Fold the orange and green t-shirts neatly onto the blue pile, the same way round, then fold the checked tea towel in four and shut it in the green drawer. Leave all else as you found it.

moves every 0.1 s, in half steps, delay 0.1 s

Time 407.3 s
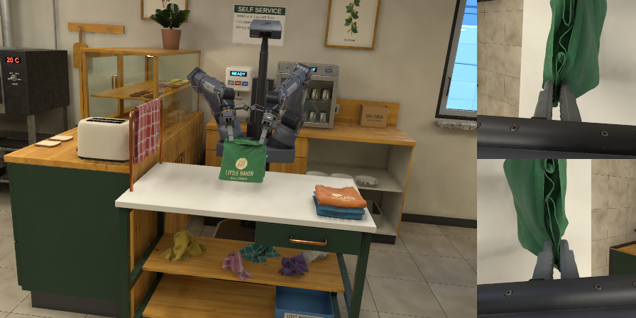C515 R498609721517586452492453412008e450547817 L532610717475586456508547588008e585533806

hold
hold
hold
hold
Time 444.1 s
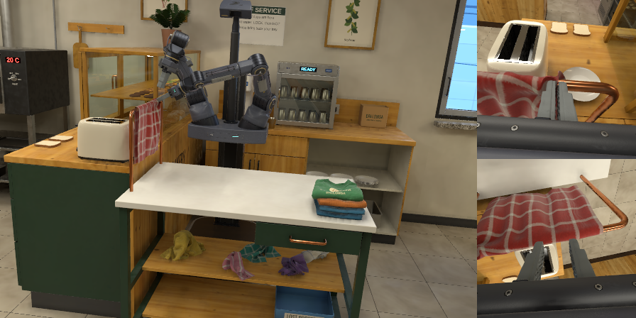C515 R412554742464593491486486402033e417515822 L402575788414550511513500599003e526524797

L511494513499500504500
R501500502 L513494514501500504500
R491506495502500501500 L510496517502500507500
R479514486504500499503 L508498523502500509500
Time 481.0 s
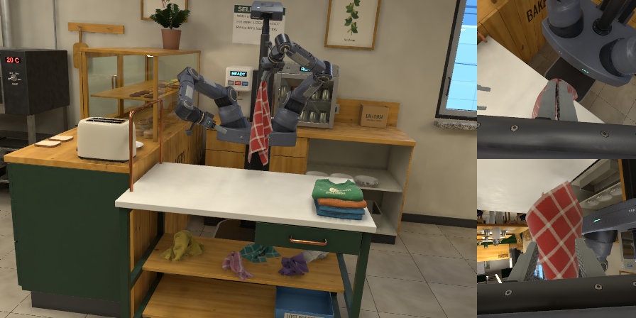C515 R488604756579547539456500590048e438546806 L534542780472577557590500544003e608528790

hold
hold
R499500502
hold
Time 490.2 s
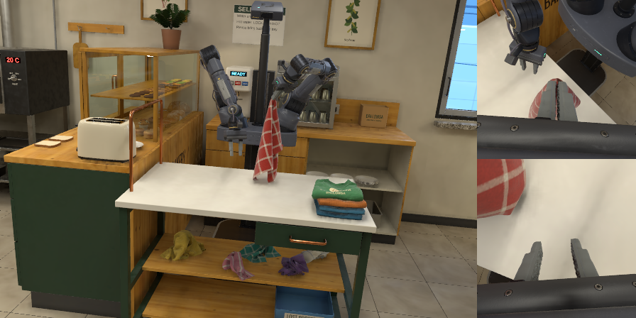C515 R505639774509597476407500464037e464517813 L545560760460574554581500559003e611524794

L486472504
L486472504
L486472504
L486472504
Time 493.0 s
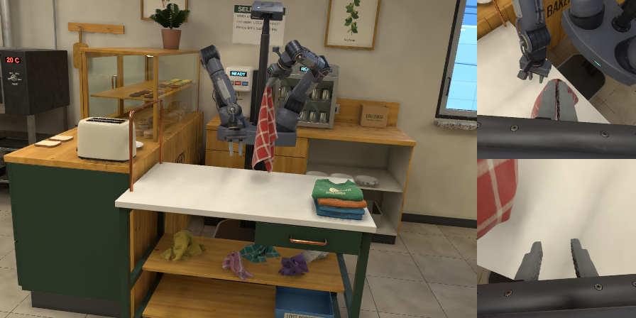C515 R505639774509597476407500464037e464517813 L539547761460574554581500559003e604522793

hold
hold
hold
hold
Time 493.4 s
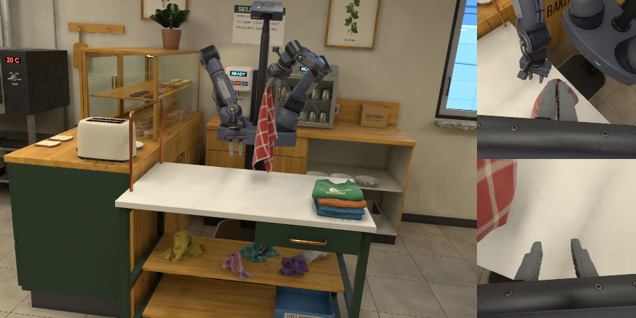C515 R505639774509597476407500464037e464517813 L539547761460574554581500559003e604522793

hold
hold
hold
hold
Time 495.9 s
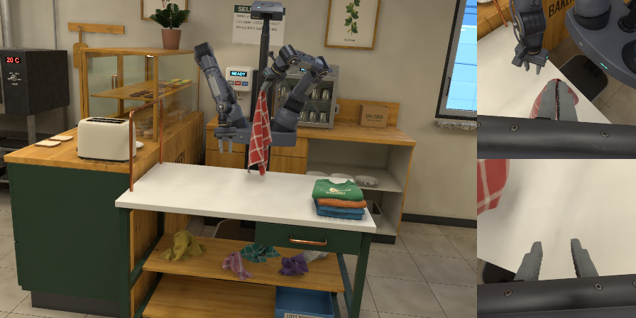C515 R491638779509597476407500464037e455514821 L532553762460574554581500559003e603523792

R462496516 L482514505
R467496513 L478514504
R474498509 L476514505
R479500507 L475514507
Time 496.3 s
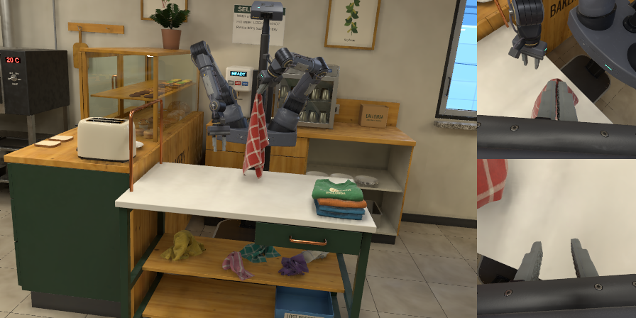C515 R483637782509597476407500464037e450513826 L528556763461574554581500559003e601524791

R479500507 L475514507
R479498508 L474514505
R479498508 L474512505
R479498507 L473512507
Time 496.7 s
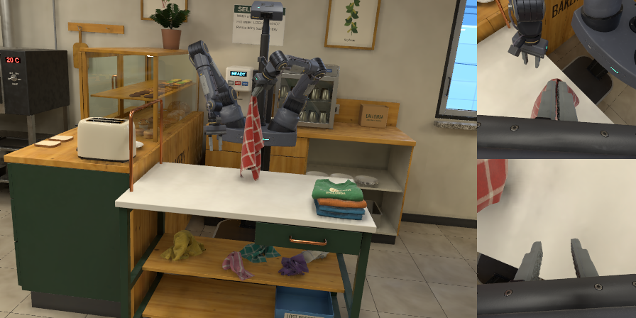C515 R477637784509597476407500464037e447513830 L521560764461574554581500559003e597525789

R479498507 L473514507
R479500508 L473514507
R479500508 L473514507
R479500508 L476514505
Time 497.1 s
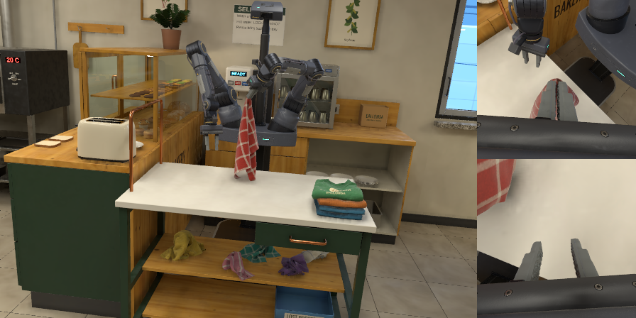C515 R472637785509597476407500464037e444513833 L515563765461574554581500559003e594526787

R477498506 L476514505
R479498507 L473512507
R479498507 L473512507
R479498508 L476514505
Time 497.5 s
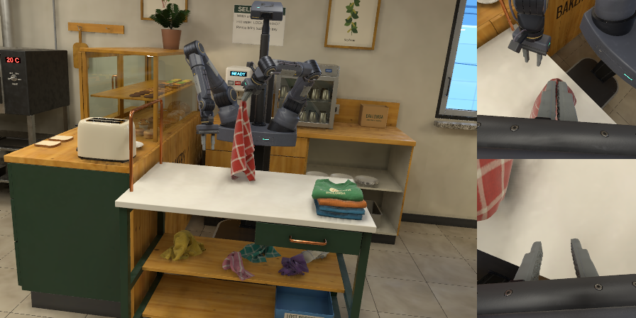C515 R468637786509597476407500464037e442513835 L509566766461574554581500559003e591528786

R479500508 L476514505
R479500507 L475512507
R482498505 L476512505
R488498505 L484508504
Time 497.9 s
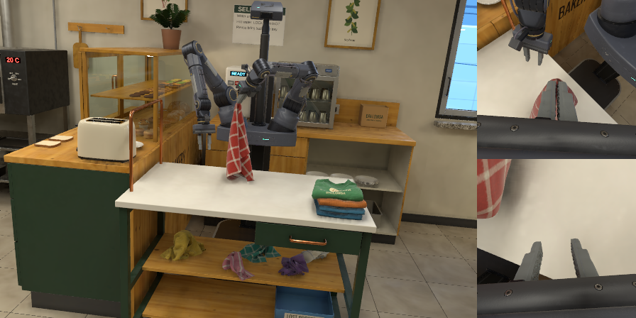C515 R463637788510597476407500464037e438514839 L503570767461574554581500559003e586530785

hold
hold
hold
hold
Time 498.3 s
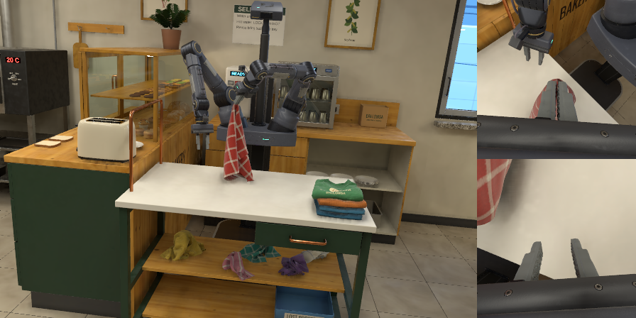C515 R462637788509597476407500464037e438514840 L501571767461574554581500559003e586530785

hold
L504498501
hold
hold
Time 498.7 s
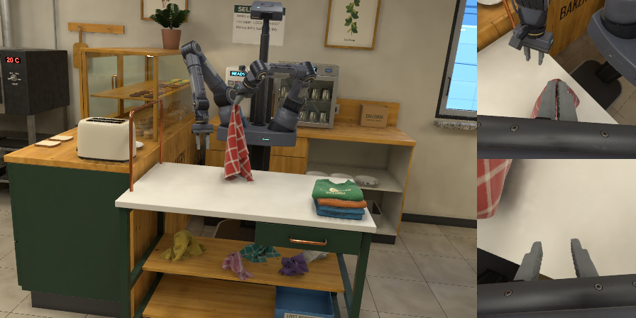C515 R462637788509597476407500464037e438514840 L501571767461574554581500559003e586530785

hold
hold
hold
hold
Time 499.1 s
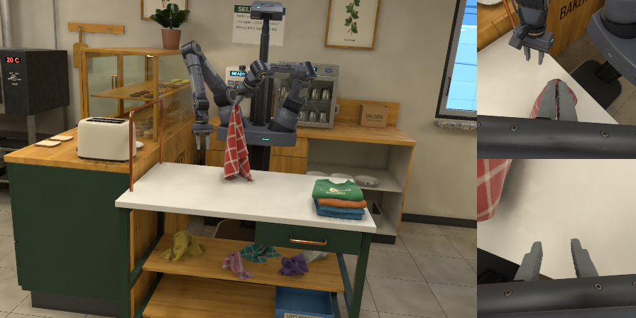C515 R462637788509597476407500464037e438514840 L502571767460574554581500559003e586530785

hold
L508484502
L510472501
L512466501
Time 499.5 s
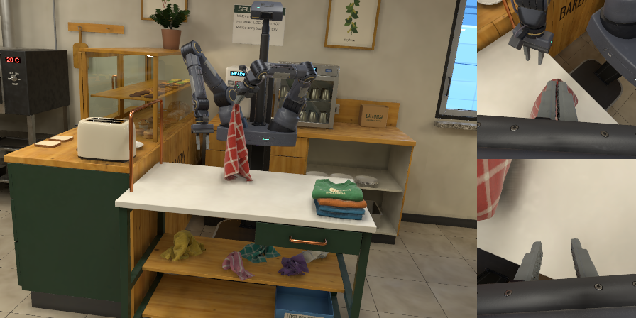C515 R462637788509597476407500464037e438514840 L502570767461574554581500559003e586529785

L512468501
L512468501
L510468501
L510468501
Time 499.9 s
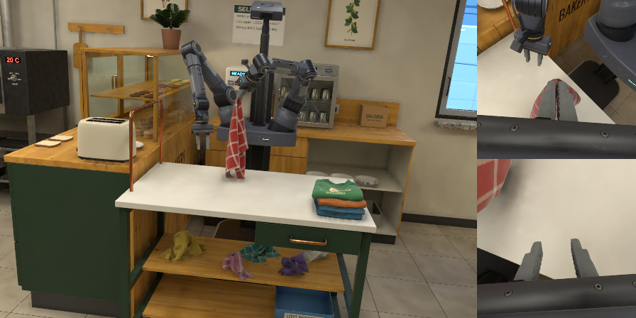C515 R462637788509597476407500464037e438514840 L504563766460574554581500559003e586527786

L512466501
L512466501
L512468501
L512470501
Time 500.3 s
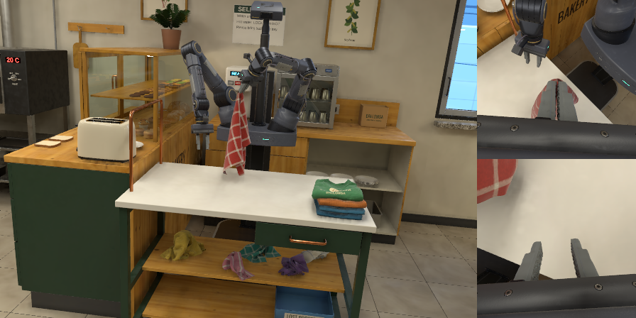C515 R462637788509597476407500464037e438514840 L506555766460575554581500559003e586525788

L512468501
L510468501
L510470503
L508480502
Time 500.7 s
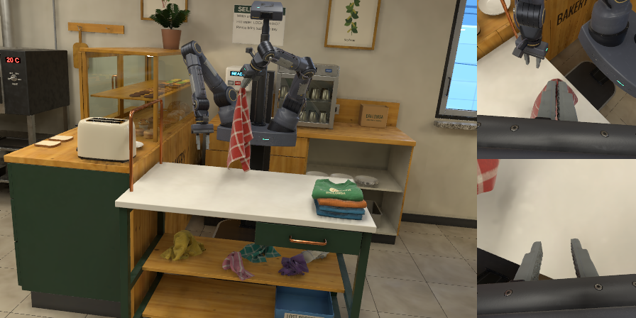C515 R462637788509597476407500464037e438514840 L508549766460575554581500559003e585524788

hold
hold
hold
hold
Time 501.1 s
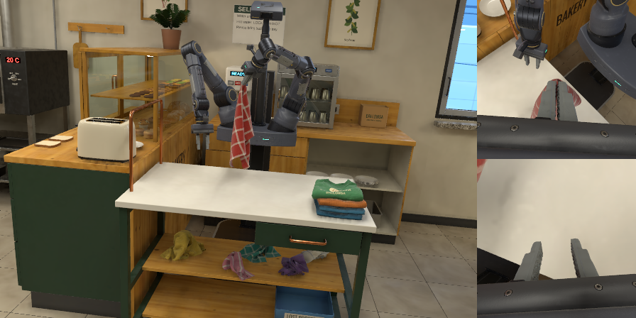C515 R462637788509597476407500464037e438514840 L509547765460574554581500559003e585524789

hold
hold
hold
R506498500500504500500 L510508501500498500500
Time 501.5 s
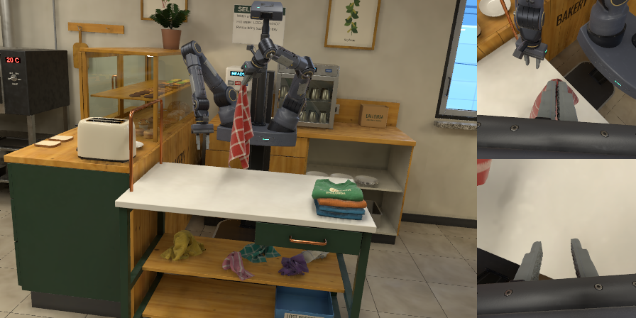C515 R462637788509597476407500464037e438514840 L509547766460574554581500559003e585524789

R512498495500506500497 L517516499500496500500
R516498494499508502500 L520518495500496500500
R516498496499508502500 L520520495500496500500
R514498496500506500500 L520520495500496500500
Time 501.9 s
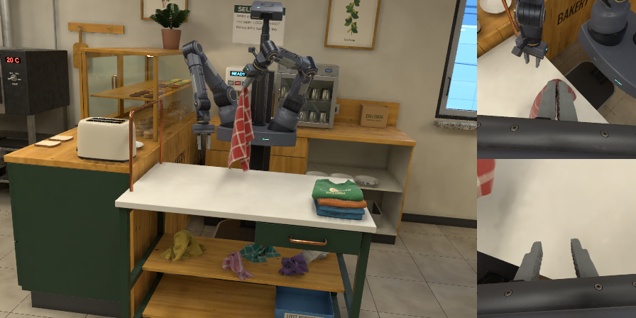C515 R464637787508597476405500468034e441512837 L512550764459574553579500561003e590524789

R514500496500508500500 L520518495499494502500
R514500496500508500500 L518518495
R516498496500506500500 L520520495500496500500
R514498496500506500500 L518520495501494498500
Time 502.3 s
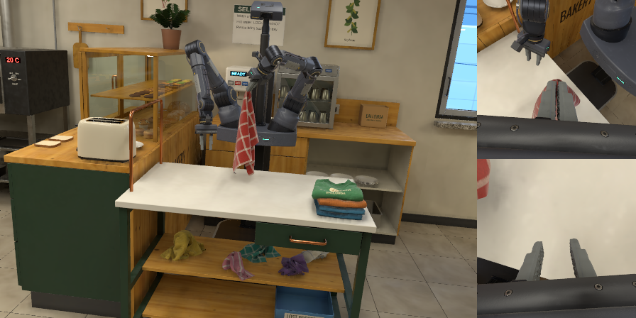C515 R466637786507597475404500473034e444512834 L515554763457574552577500563003e594524789

R514500496500508500500e508502488 L518518495500494500500
R514502494500508500500 L522518496500496500500
R514504494500506500500 L526516497500494500500
R516504494500506500500 L528518498500494500500
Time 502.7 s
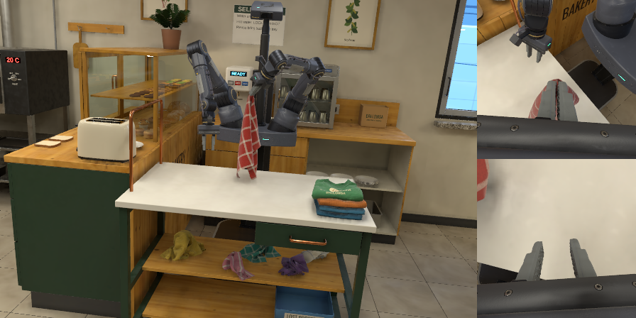C515 R470637784505597475402500479034e447512831 L520559761455574550575500567003e600524790

R519506493500506500500 L528518498500494500500e530506503
R517506492500506500500 L528518496500494500500
R517506492500508500500 L526518495498492499500
R516506494500508500500 L526518497498492499500
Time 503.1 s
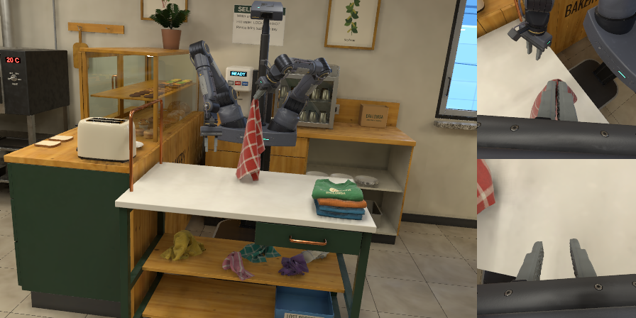C515 R473638782504597475402500483034e450512827 L525563760453574548572500570003e605524791

R516504494500506500500 L525518499500494500500
R514504494500506500500 L528518498500494500500
R515506492500506500500 L526518497500494500500
R517506492500506500500 L526518497500494500500
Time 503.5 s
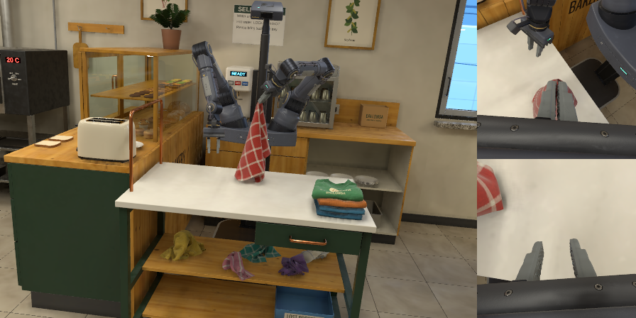C515 R476640780503597475401500488034e454513823 L531567759451574545568500574003e610524793

R516506494500506500500 L526518497500494500500
R516506494502506501500 L526518497500494500500
R516506494502508501500 L526518497500492500500
R516506494500506500500 L526520497500492500500
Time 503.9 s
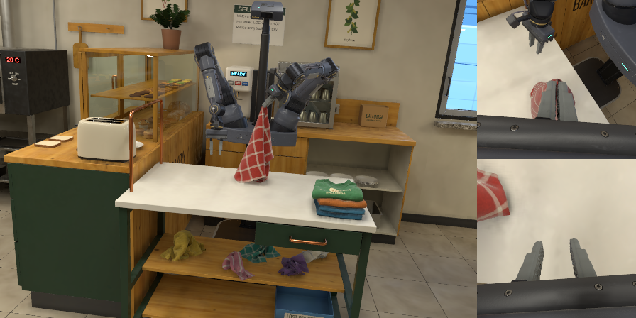C515 R479641778502597476400500493034e457514820 L536572758449574543564500577003e614524795

R517506492500506500500 L526522497500494500500
R519506491500506500500 L526526497500494500500
R519508493500506500500 L526524497498494499500
R518506495502506501500 L525524499500494500500
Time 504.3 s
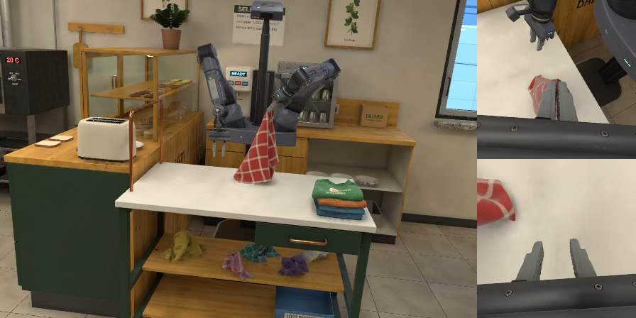C515 R484643776500597476400500498034e462516815 L543578756446574540559500580003e620525797

R518506495502506501500 L526524497500494500500
R519508493500504500500 L526526497500494500500
R519508491500506500500 L526526497500492500500
R519506493502506499500 L524524496500492500500
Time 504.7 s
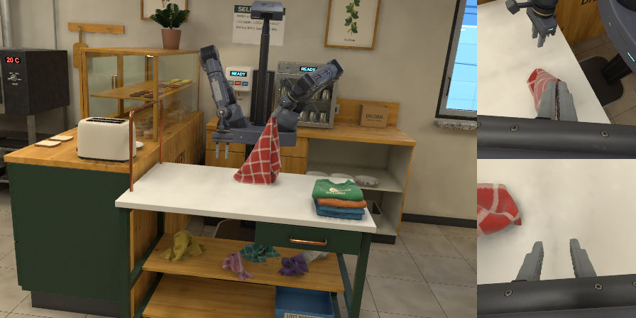C515 R487645774499597477400500502034e464517813 L548583755445574538556500583003e623525798

R519506493502506499500 L526522497500494500500
R516508494500506500500 L526524497498494499500
R519508493500506500500 L523524498498494499500
R519506493500506500500 L526524497500494500500
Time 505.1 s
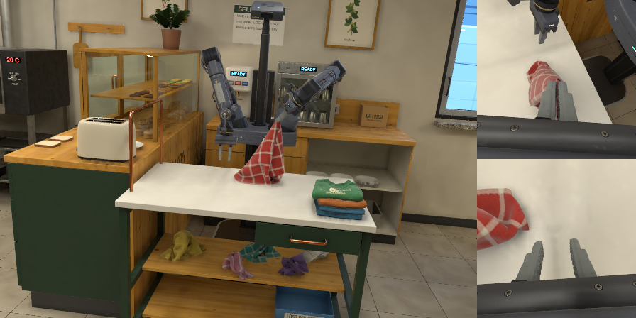C515 R491647772498598479400500507034e467519809 L553588754442574535552500586003e626526800

R516506494500504500500 L524522496500494500500
R509504496 L515514500
R504500501500502500500
hold
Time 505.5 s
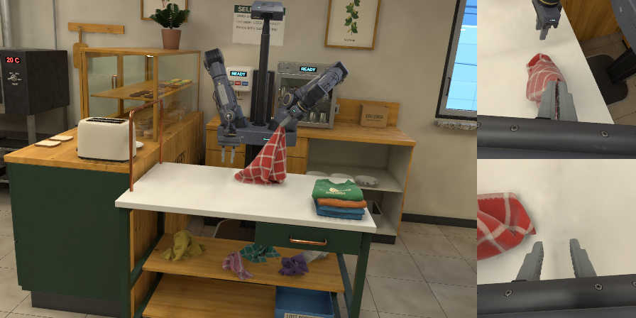C515 R495648770498598479400500510034e470521807 L558593753441574532548500588003e629527801

hold
hold
hold
R498500501 L498498501
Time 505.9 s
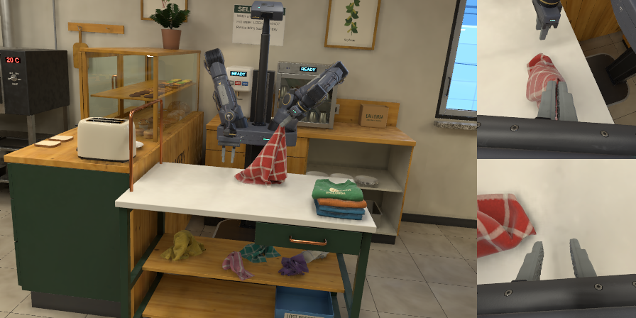C515 R495648770497598479401500510034e470521807 L558593753441574532548500587003e629527801

L496498501
R498500501
hold
hold
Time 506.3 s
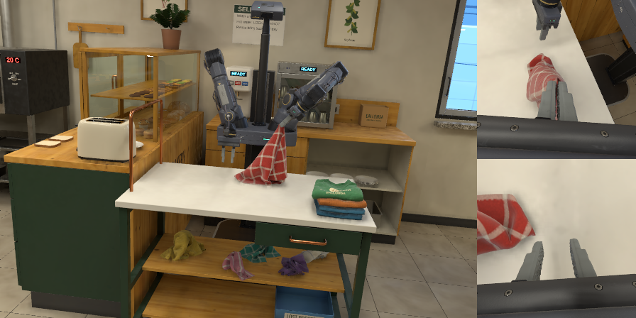C515 R494648770497598479401500510034e470521807 L558593753441574532548500587003e628528800

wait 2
R515508492503488497500
R530516482506476493500
R536520477505472491500
R538520478505472491500
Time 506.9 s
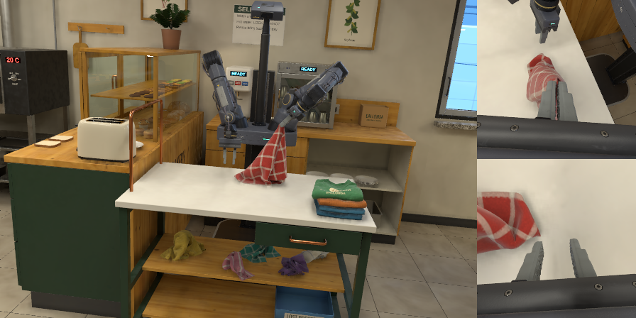C515 R498650768501598481400502502034e467524805 L558593753441574532548500588003e628528800

R538518478505472491500 L499498504
R538518478505472489500
R535520479505472491500
R533520480504474493500
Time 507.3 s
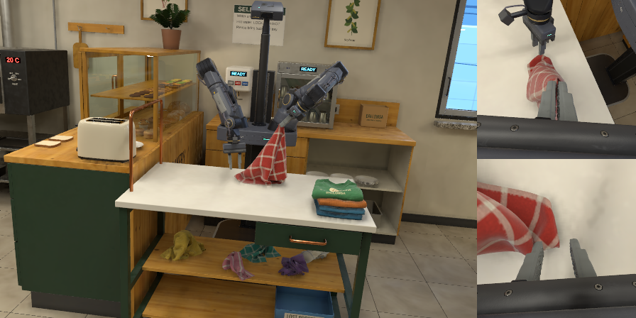C515 R506655763512598487402509481034e460535800 L558593753441574532548500588003e628527800

R520522487504484495500
R507524498e493532488
R499524502
R499524502
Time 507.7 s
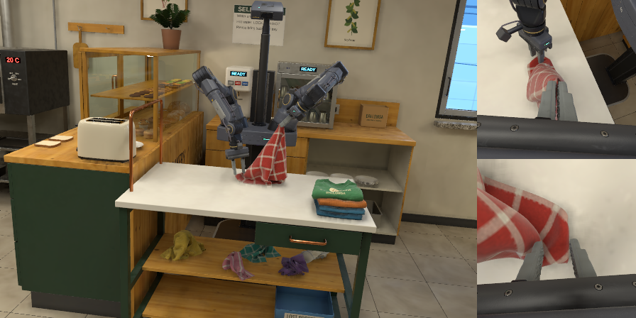C515 R511660759517598491406514469034e458545795 L558593753441574532548500588003e628527800

R499526502
R499524502
R499514502
hold
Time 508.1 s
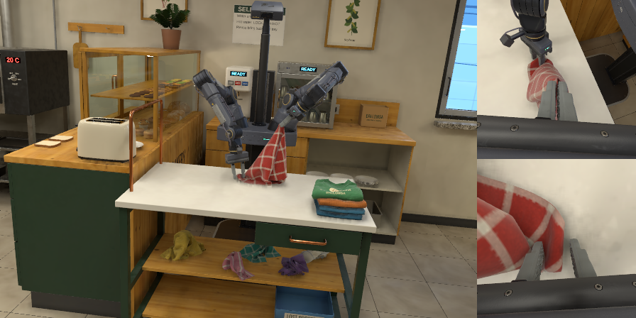C515 R511666759517598491406514469034e459548794 L558593753441574532548500588003e628527800

hold
hold
hold
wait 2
R501502502500500500495
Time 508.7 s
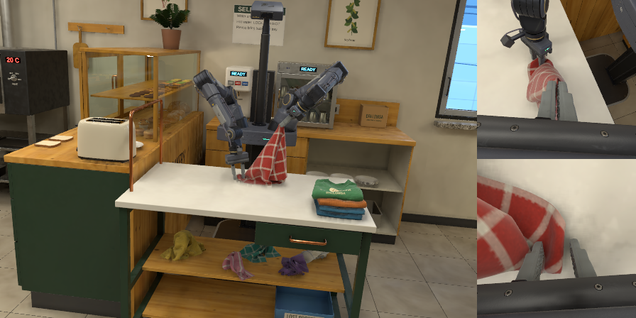C515 R511666759517598491406513469034e459548794 L558593753441574532548500587003e628527800

R503502503500500500491
hold
R505502504501500498487
R507502504
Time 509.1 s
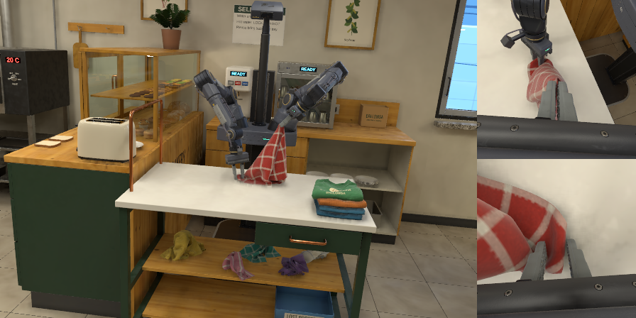C515 R511666759516598491406513469022e460548794 L557593753441574532548500587003e628527800

R507502506499500498495
R509502507
R507502506500498500496
R509502507
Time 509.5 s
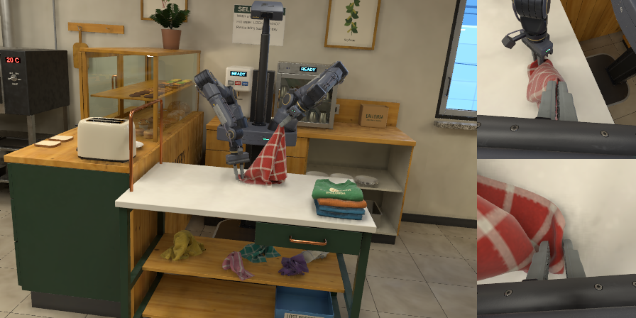C515 R512666760517598490406513469014e461548794 L557593753441574532548500587003e628527800

R507502504501500498496
R507502504
R505502504501500498497
R507502504
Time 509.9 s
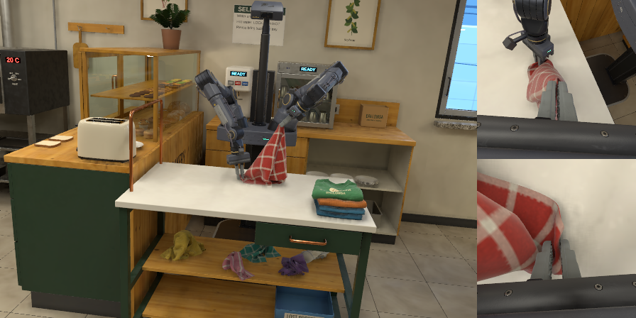C515 R513666760517598491406513469006e461548793 L557593753441574532548500587003e628527800

R505502504500500500497
R505502504
R503502503
R503502505
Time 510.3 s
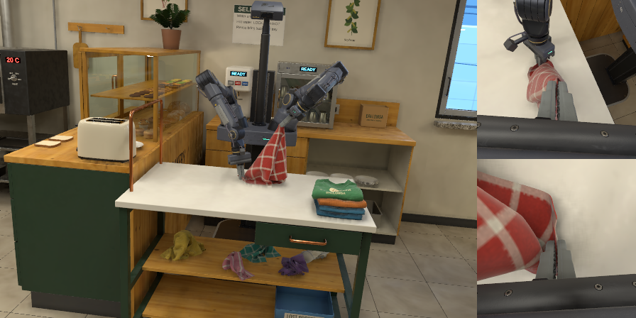C515 R514666760517598491406513469002e462548793 L558593753441574532548500588003e628527800

R503502505
hold
hold
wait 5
R493486502 L499502498500496500500
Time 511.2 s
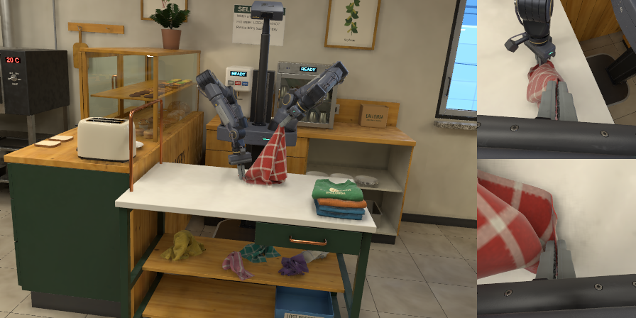C515 R514666760517598491406513469002e463548793 L558593753441574532548500587003e628527800

R487470502499498502500 L498506493500494500500
R483458501499496504500 L498508491500494500500
R484458504499496504500 L496506491500494500500
R484460504499496504500 L496506491500494500500
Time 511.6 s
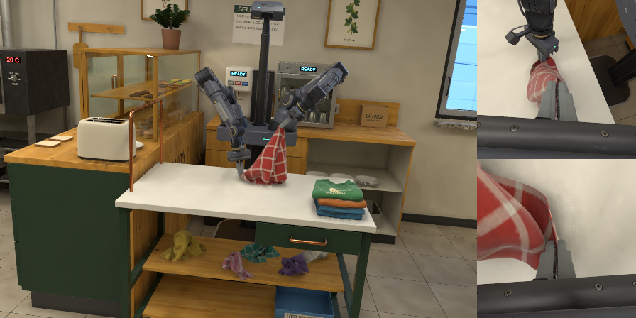C515 R512661761516598491406512467002e461544795 L557594751440574531545500589003e629528800

R485458502499496504500 L498506491500494500500
R485460502499496504500e480480519 L498508491500494500500
R482460503499494504500 L498508491498494499500
R477460502497492503500 L496512486498492499500
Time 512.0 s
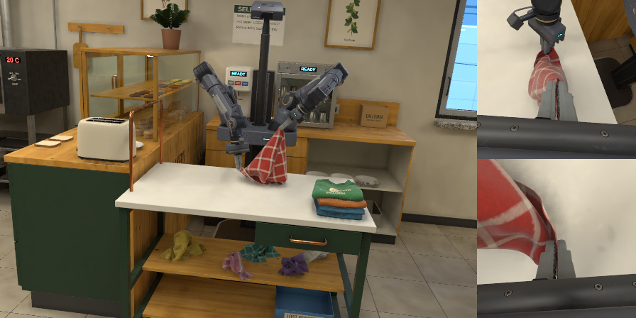C515 R509651761513599490407509464002e456537800 L557597749439574528541500591003e628530799

R471460500498490501500 L497514482500492500500
R469462499498490501500 L495518480500490500500
R469462499497490503500 L496518478500490500500
R468460501497488503500 L495518480500490500500
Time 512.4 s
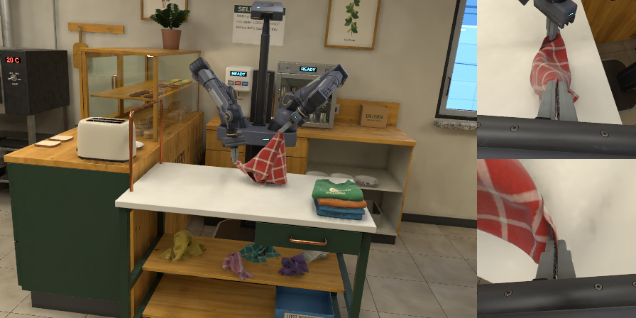C515 R503644761512599490410507458002e452533805 L556600745437574524536500593003e628531797

R468462501497488503500 L495518480500490500500
R469462499495490503500 L497518480498490499500
R469462499497490503500 L497516480498490499500
R469460499498488501500 L497516480500490500500
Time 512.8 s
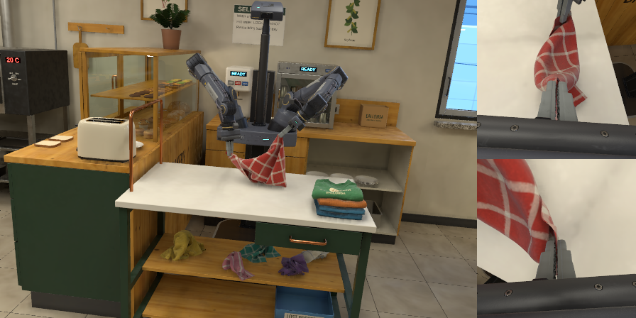C515 R496635760511599488414503450002e447527813 L555604739436574518528500596003e627535794

R467460499498488501500 L496518478500490500500
R469462499497490503500 L495516480500490500500
R469462499497490503500 L495518480500490500500
R469462499496488501500 L493522481498490499500
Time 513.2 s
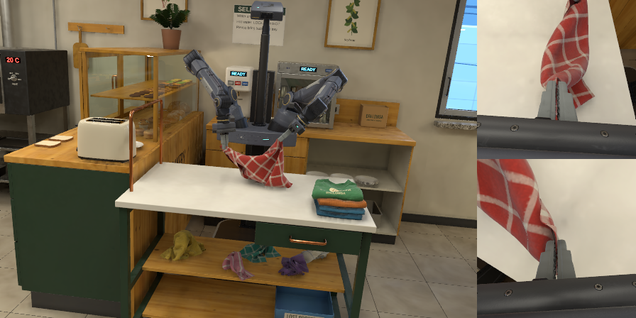C515 R490627760510599487418501443002e443524818 L555608735434574515522500598003e627537792

R467462499498486499500 L490528485499490498500
R466462501498486499500e473498528 L487530486501490498500
R466464501499486498500 L488530484501490498500
R467462499499486498500 L489530487499490498500
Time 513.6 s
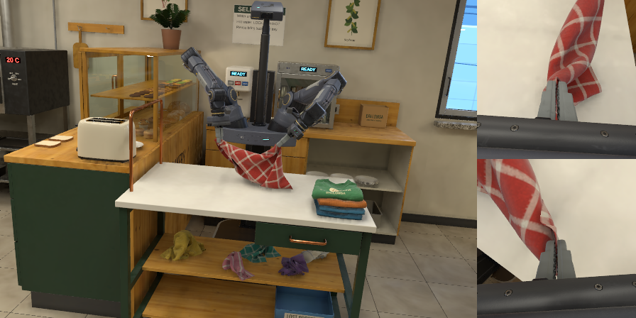C515 R482618760512598486424500435002e437522827 L552615730434575509513500599003e624541789

R467462499498486499500 L489530487499490498500
R468462501498486499500 L489530487499490498500
R467462499498486499500 L488532484499492498500
R467462499500486500500 L488530484499492498500
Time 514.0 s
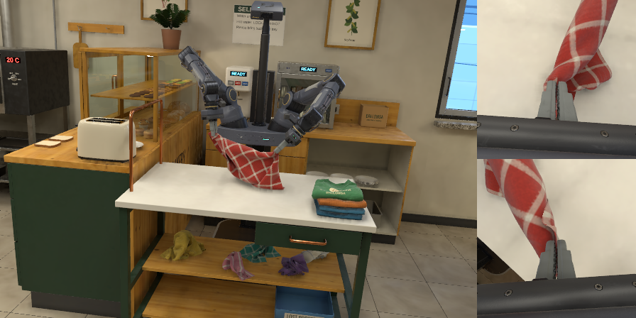C515 R476611759514598486431500428002e435521831 L550621727435576505507500600003e623543787

R471466500500488500500 L489528487501490498500
R483478501 L494516492
R493492502500498500500
hold
